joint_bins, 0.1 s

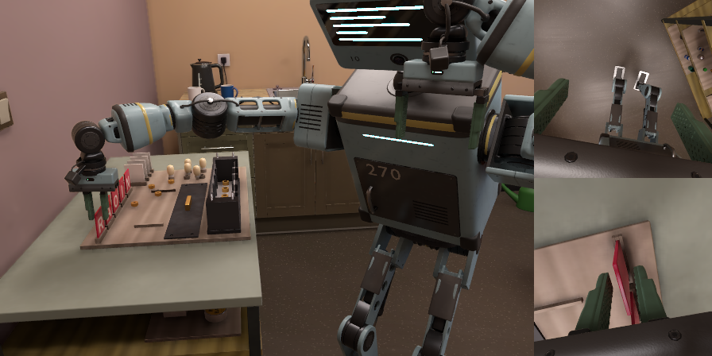R joints -51 137 50 25 121 -82 -64, 605 -610 80, 2 -4 -100, 67 -74 4, 24. L joints 146 35 -73 103 122 -115 78, 401 161 353, 0 0 -100, 0 -100 0, 110. Torso joints 387. Base. Camera 1127 391 546, -73 -60 -34, -63 78 -3

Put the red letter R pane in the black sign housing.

128 128 128 128 128 128 128 1 128 128 128 128 128 128 128 255 128 128 128 128
